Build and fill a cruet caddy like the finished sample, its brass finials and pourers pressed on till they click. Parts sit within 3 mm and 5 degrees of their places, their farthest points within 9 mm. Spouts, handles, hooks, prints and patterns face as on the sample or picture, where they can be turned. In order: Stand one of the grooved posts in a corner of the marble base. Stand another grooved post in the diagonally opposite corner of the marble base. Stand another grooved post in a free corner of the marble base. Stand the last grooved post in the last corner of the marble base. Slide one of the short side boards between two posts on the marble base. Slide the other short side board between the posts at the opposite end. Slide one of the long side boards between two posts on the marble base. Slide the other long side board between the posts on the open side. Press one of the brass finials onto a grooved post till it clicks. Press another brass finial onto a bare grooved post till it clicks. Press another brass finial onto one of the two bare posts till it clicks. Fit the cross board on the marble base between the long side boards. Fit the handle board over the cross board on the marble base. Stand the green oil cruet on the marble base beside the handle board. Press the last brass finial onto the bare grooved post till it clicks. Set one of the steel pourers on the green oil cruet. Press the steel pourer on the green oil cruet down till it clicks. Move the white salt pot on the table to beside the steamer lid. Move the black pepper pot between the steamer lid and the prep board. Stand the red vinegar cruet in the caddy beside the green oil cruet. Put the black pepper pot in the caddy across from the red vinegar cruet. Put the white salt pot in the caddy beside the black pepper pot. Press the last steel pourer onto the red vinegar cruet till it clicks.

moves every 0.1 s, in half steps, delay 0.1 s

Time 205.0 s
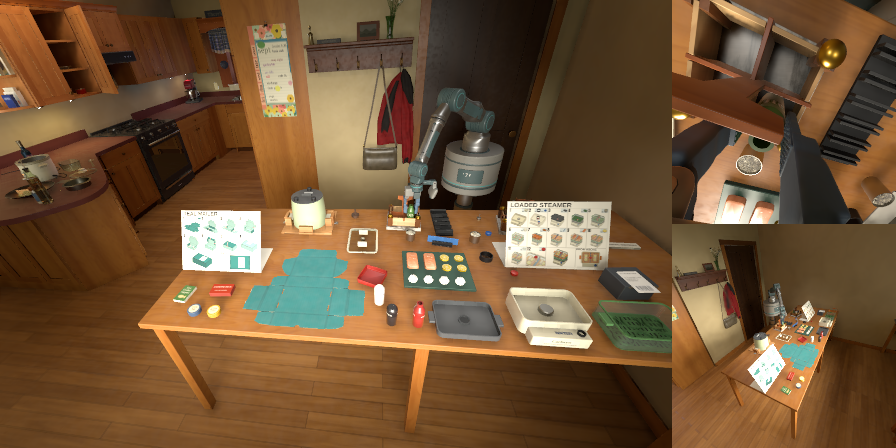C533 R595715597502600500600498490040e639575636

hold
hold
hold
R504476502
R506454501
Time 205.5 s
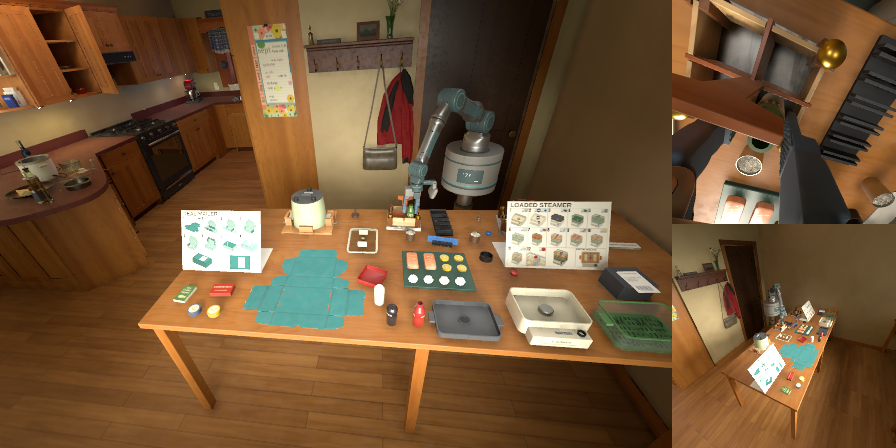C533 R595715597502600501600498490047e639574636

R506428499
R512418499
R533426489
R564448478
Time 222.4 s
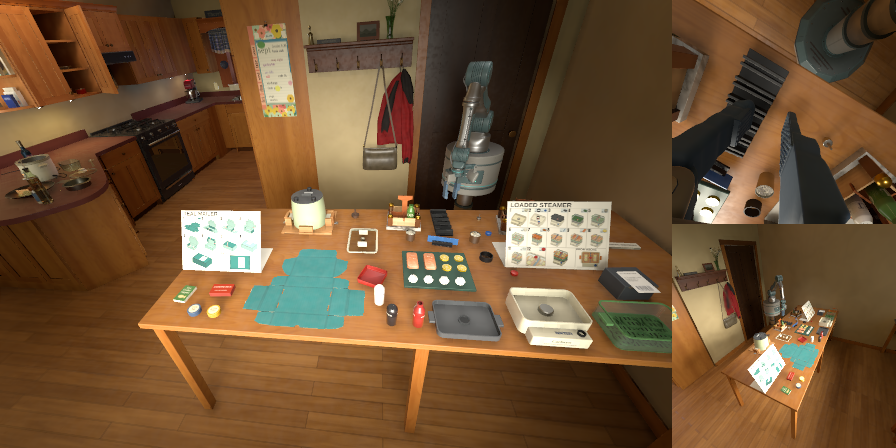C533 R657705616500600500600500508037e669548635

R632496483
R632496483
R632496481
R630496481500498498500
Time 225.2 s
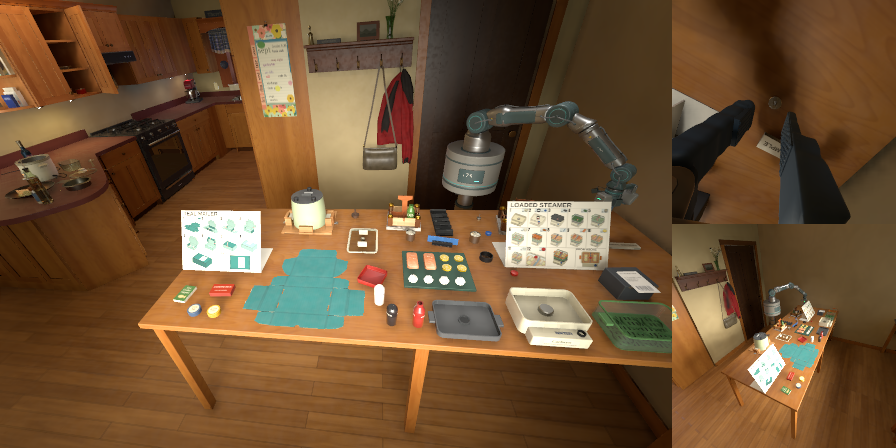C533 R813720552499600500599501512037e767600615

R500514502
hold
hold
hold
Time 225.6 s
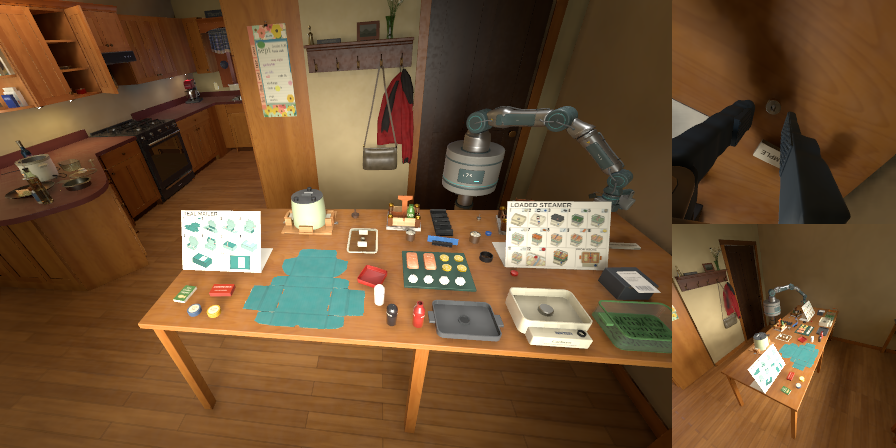C533 R813723552500600500599500512037e767602615

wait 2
R496496504
hold
R496494504
R498496504
hold
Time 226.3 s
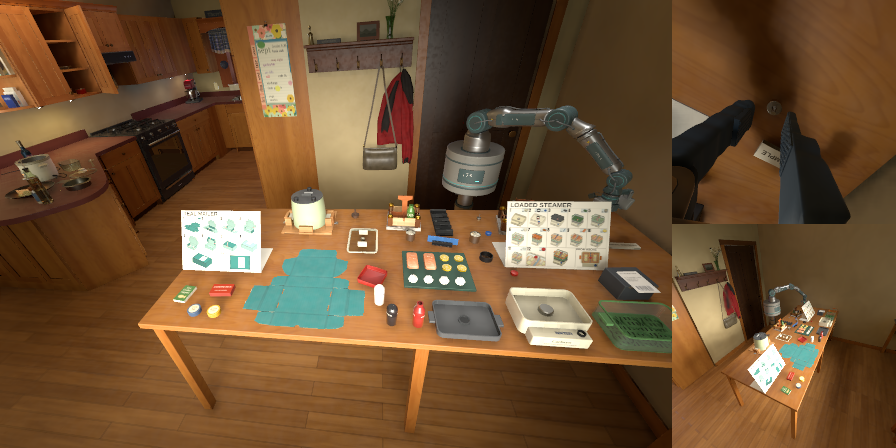C533 R812723553500600500599500512037e767601615

hold
R498512504
R495528505
R495542505
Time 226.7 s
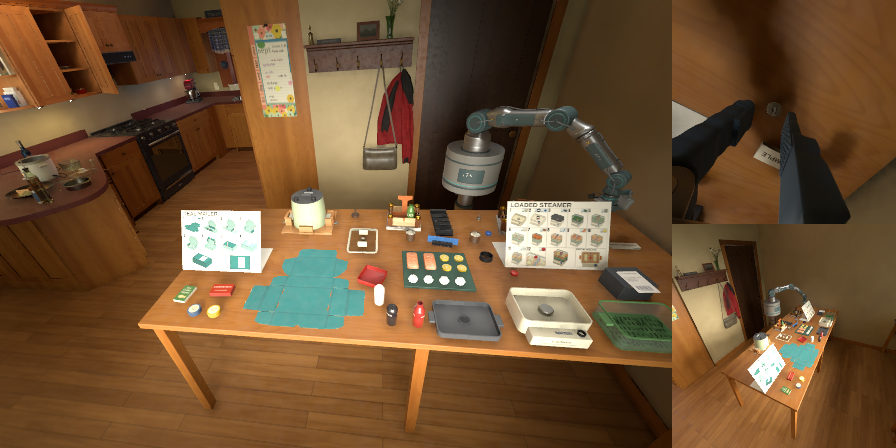C533 R812726553500600500599500512037e767603614

R498546504500500500493
R496538504
R494524503
R494508501
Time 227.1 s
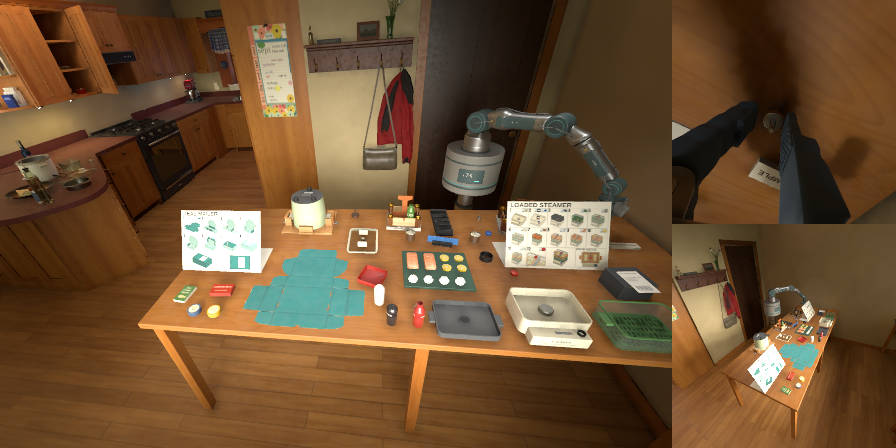C533 R812734553500600500599500512030e768609614

hold
R500496502
R500496504498500500470
hold
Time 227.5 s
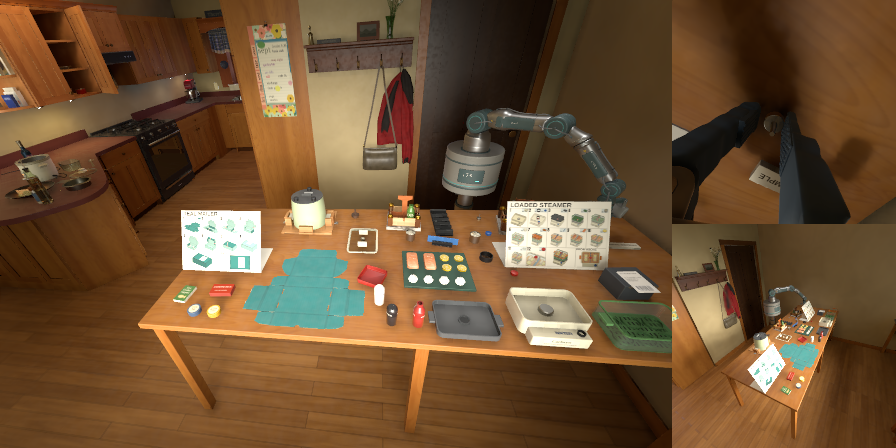C533 R811735553500600500599500512022e767610614

R498496502500500500500
hold
hold
R500496504
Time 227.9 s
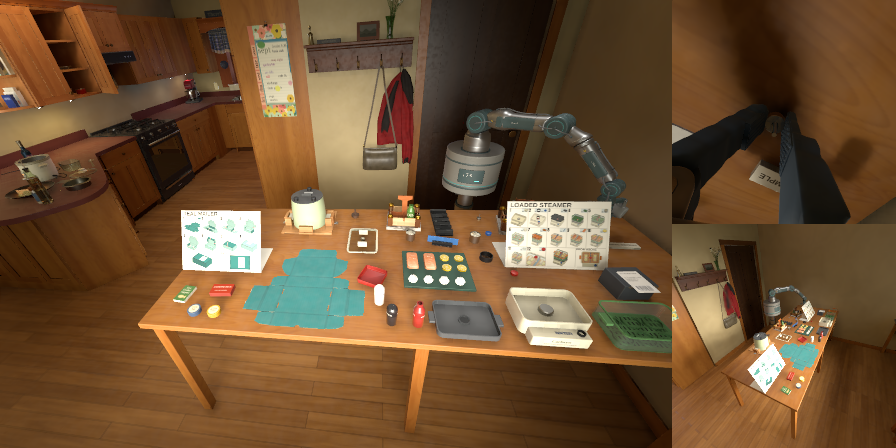C533 R811735553500600500599500512021e767610613

hold
hold
hold
R498476502
R494454503
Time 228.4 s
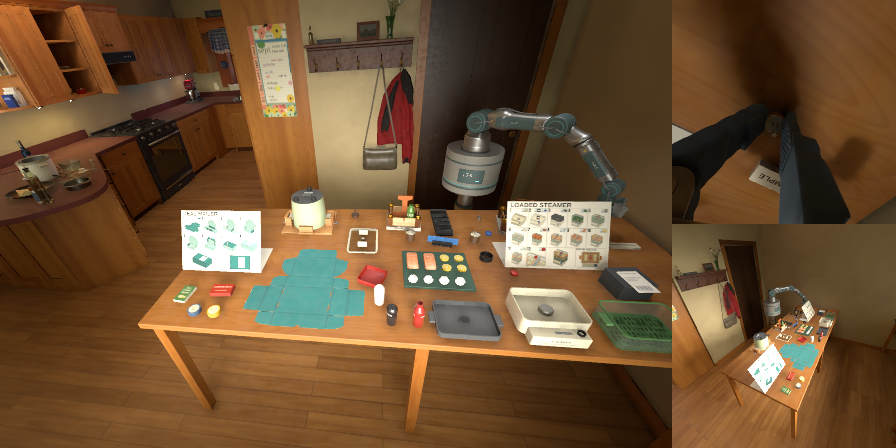C533 R811735553500600500599500512021e767610614

R479426504
R461412504
R431410504
R405422505502502500500
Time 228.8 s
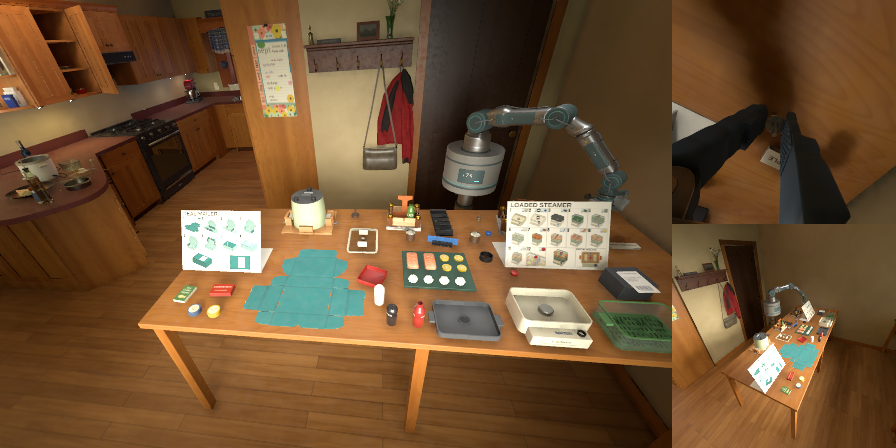C533 R807722553500600499599500512021e765597614

R384444507502506500500
R375462506500508500500
R371476505500508500500
R371480505500506500500
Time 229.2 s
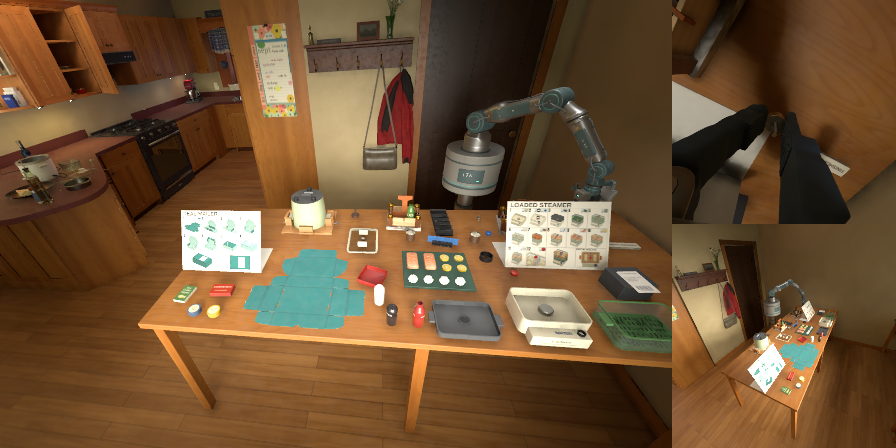C533 R785710554501600499600499509021e752578614

R369484507502504500500
R369484506502504502500
R369484507500506502500
R370484506500506500500
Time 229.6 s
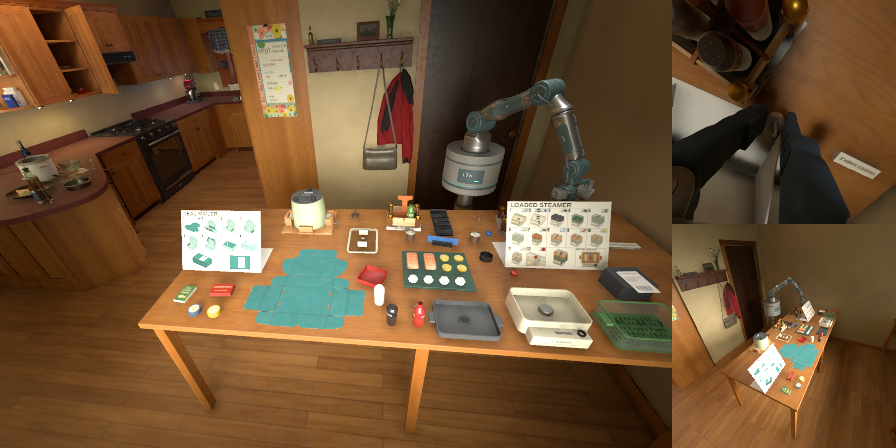C533 R758707554502600500600498505021e737569613

R370484507500506500500
R370484507
R370484510500504502500
R370484513500506502500
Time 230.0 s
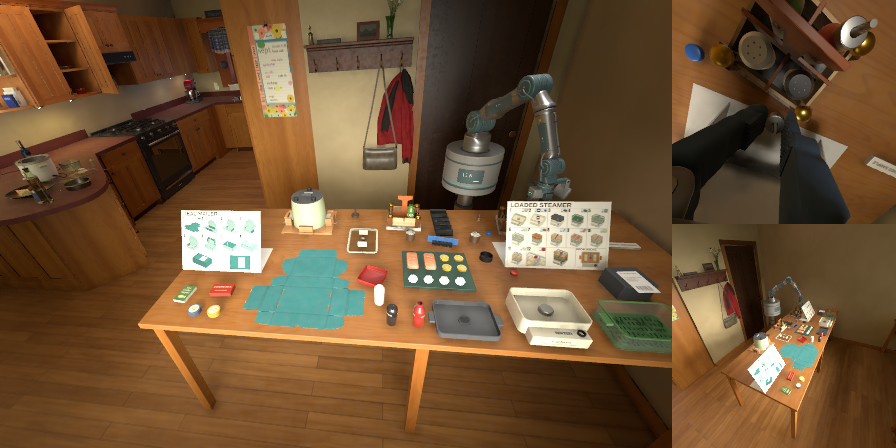C533 R727704555502600500600498501021e716562613

R370484518500506500500
R372484521500506500500
R373486527500506502500
R373488530500506502500
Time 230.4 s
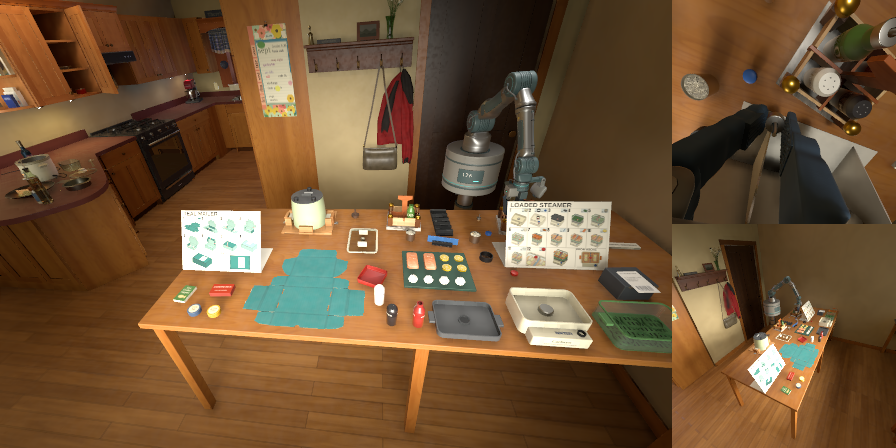C533 R704701558503600499600497497021e704559615

R375486533
R376486538500504500500
R376486543500506500500
R377488546500506500500
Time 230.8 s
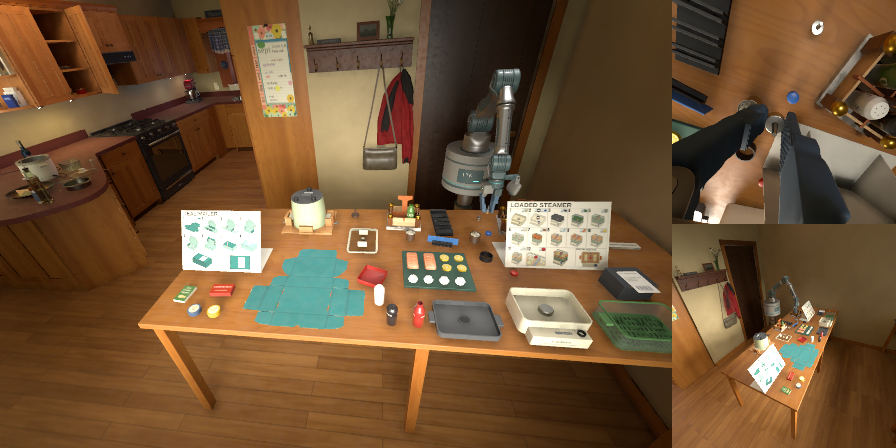C533 R677699564503600499600497494021e689556619

R379488547500506502500
R380488551500506502500
R380486550500506502500
R381488549
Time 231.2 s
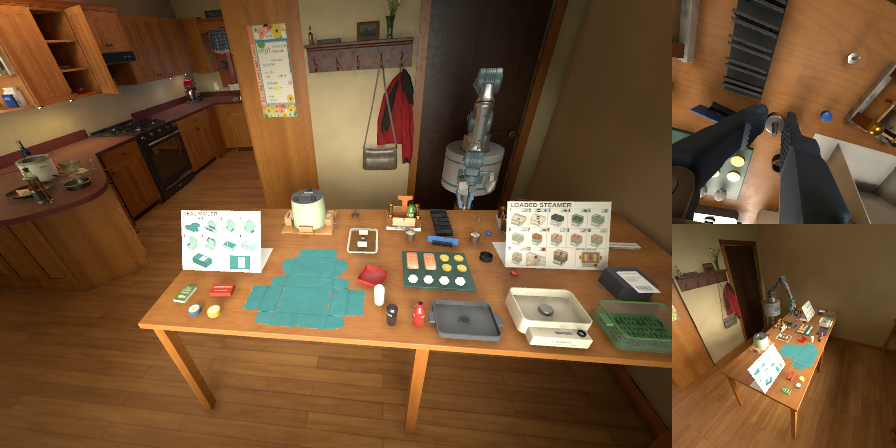C533 R652697574504600498599496489021e674555626

R381488549502504502500
R381488549502506500500
R382488550500506500500
R380488550500506502500
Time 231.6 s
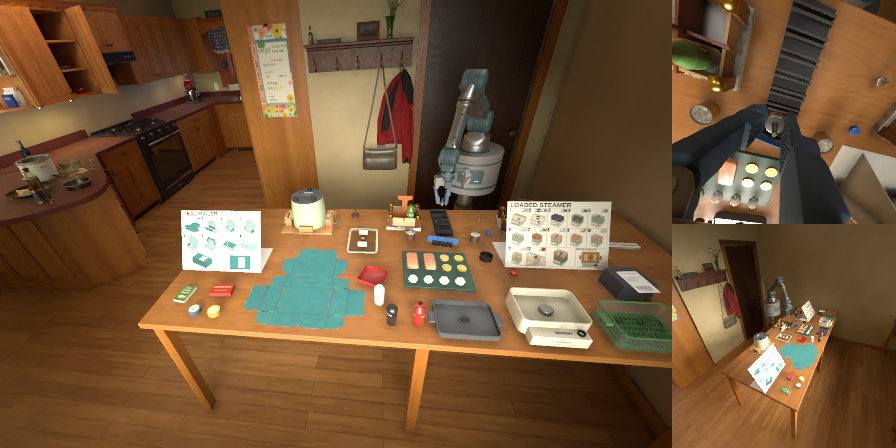C533 R626695584504600499599495486021e660556633

R382490549500506502500
R388494547500506502500
R409502538500504502500
R434512529
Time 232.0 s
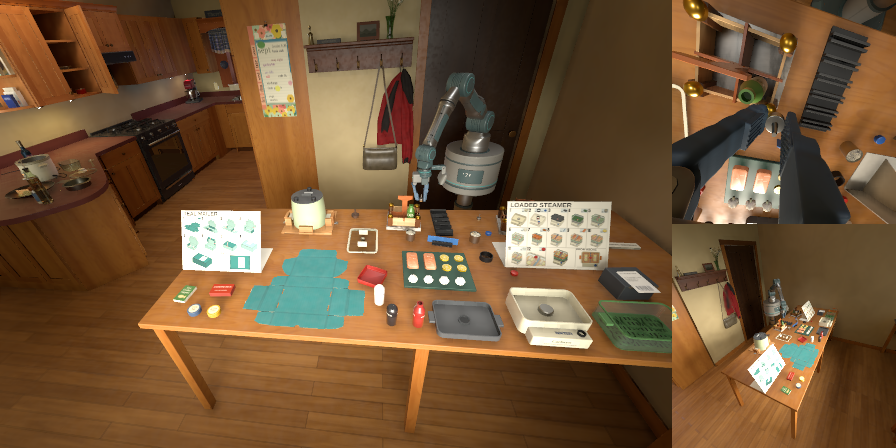C533 R598693595505600498598495481021e645561642

R466520515
R491522506
R502512500
R504502499500500500500
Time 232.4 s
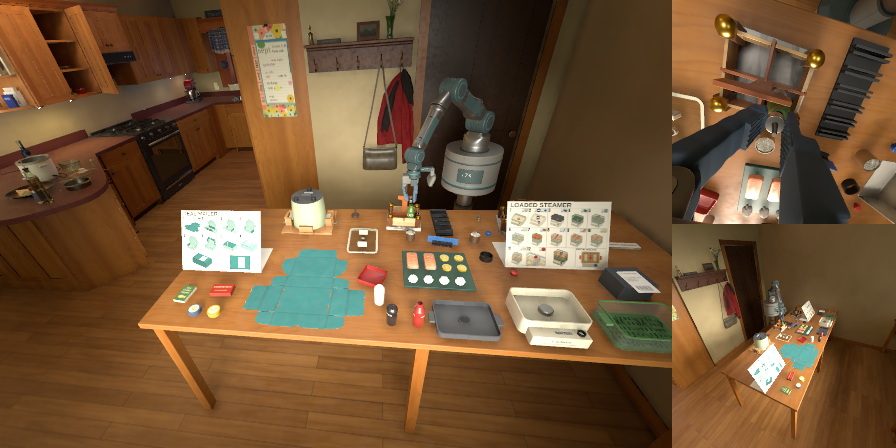C533 R592697598504600498598496481021e642565642

hold
hold
hold
hold
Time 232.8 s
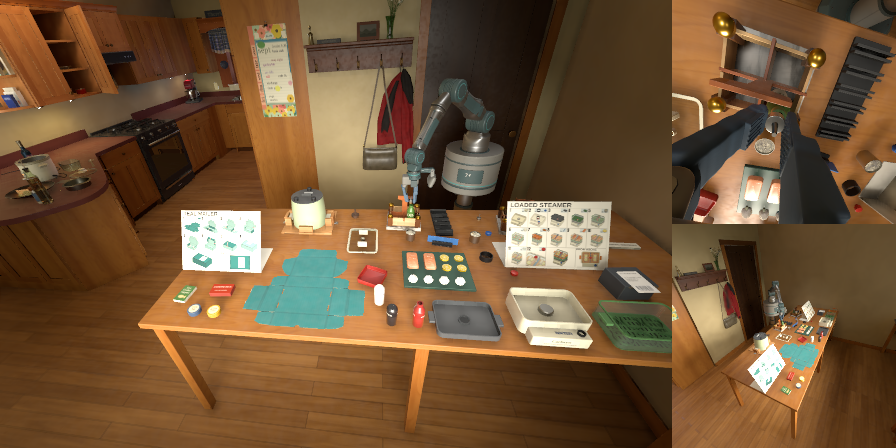C533 R592698598504600499598495481021e641565642

R504498501
R506498499
hold
hold
hold
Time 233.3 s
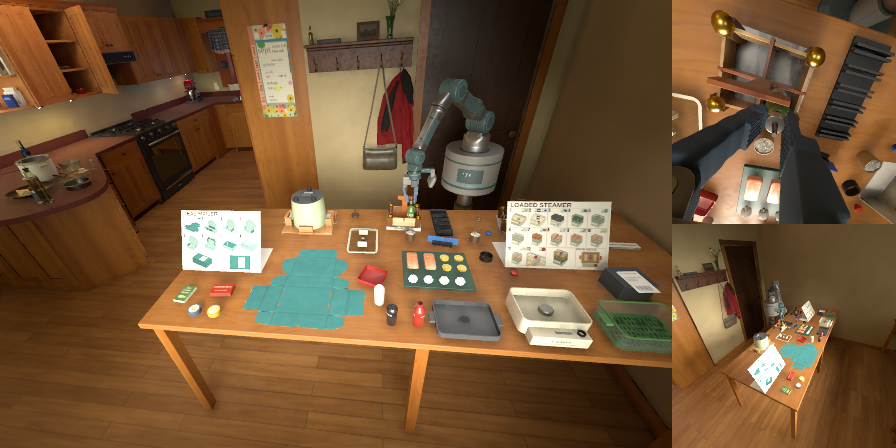C533 R592698597504600499598495481021e642565641

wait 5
R504498501
R506500499
R506504499500502502500
R506508499
R504508499
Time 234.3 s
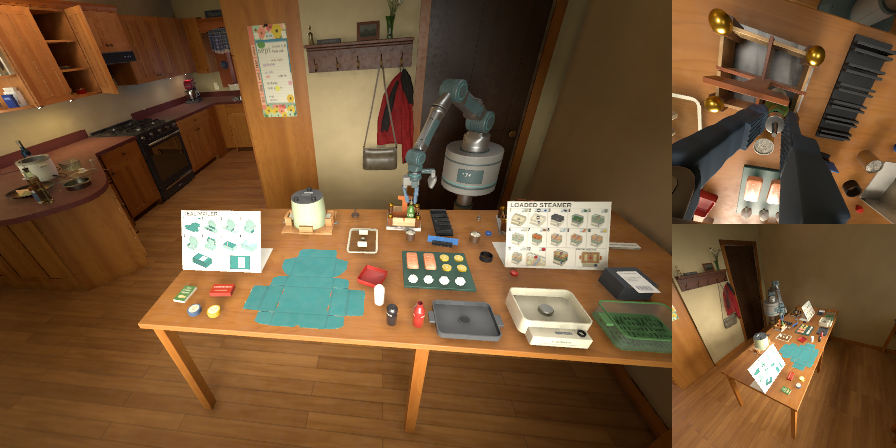C533 R593699597504600499598496480021e642566641

R504506501
R502506502
R504508501
R502508500
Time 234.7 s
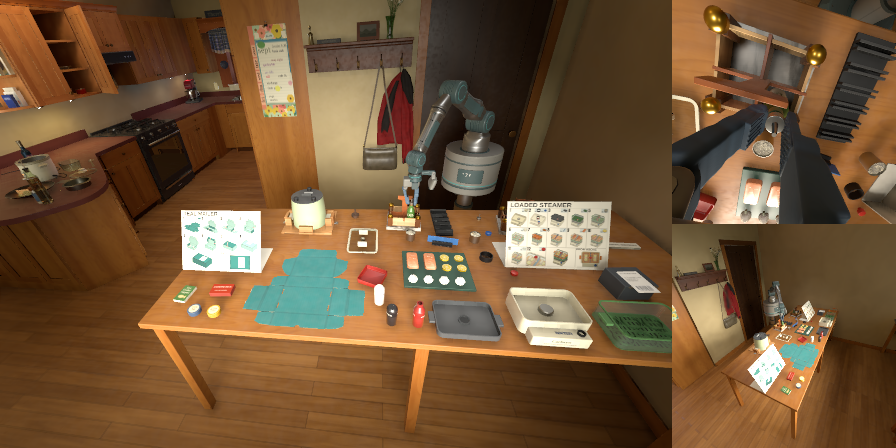C533 R593701597504600499598496480021e641567640

R502508502
R502508502
R504510501
R504514501
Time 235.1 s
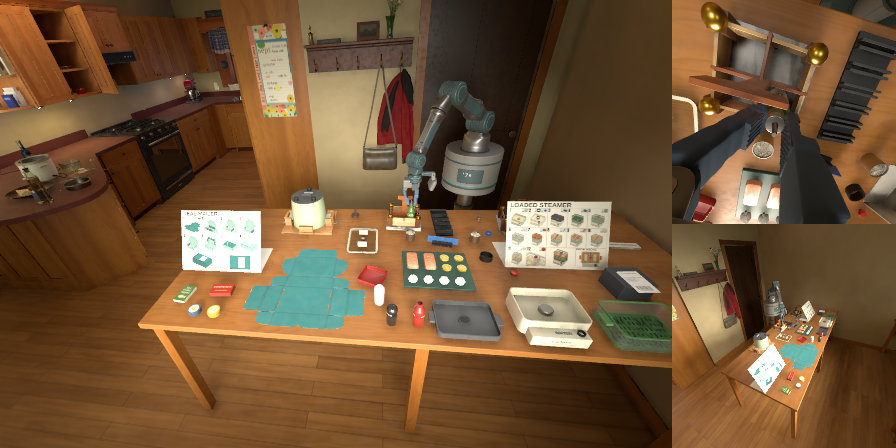C533 R593702597503600498598496480021e641568640

R502498502
hold
hold
hold
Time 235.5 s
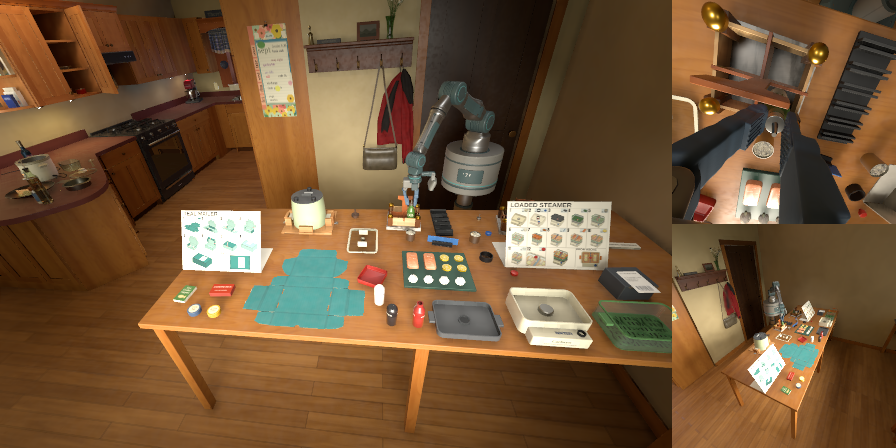C533 R593702597504600499598496480021e641568640

hold
hold
R504498501500500500510
hold
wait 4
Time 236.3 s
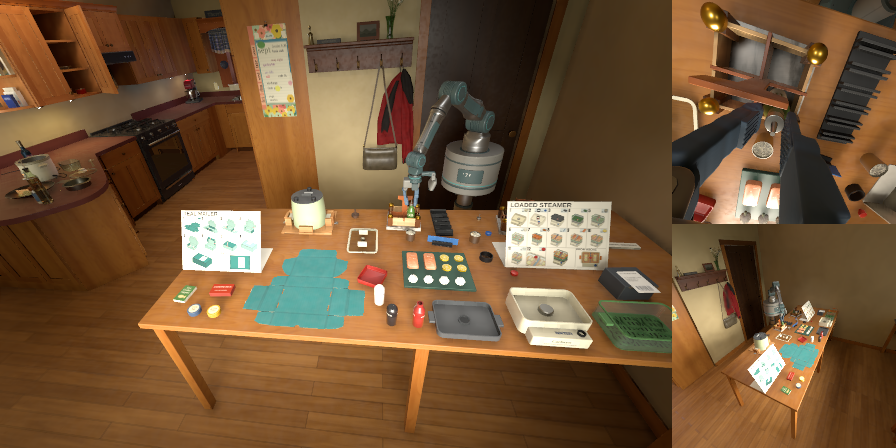C533 R593702597504600499598496480032e641568640

hold
hold
R504482501
R504464501
